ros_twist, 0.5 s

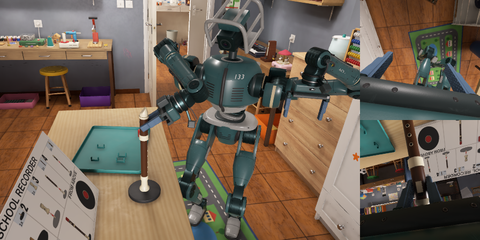R 611 -140 282, 45 -70 -55, 85 53 1, 26. L 299 338 293, 0 0 -100, 27 -96 0, 110. Base. Camera 1323 271 718, -83 -33 -45, -39 92 4

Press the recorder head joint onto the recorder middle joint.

right_twist: {linear: {x: 0.003, y: 0.001, z: 0.010}, angular: {x: -0.02, y: -0.02, z: -0.01}}
right_gripper: {position: 0.000}
left_twist: {linear: {x: 0.000, y: 0.000, z: 0.000}, angular: {x: 0.00, y: 0.00, z: 0.00}}
left_gripper: {position: 0.110}
cmd_vel: {linear: {x: 0.000, y: 0.000}, angular: {z: 0.000}}
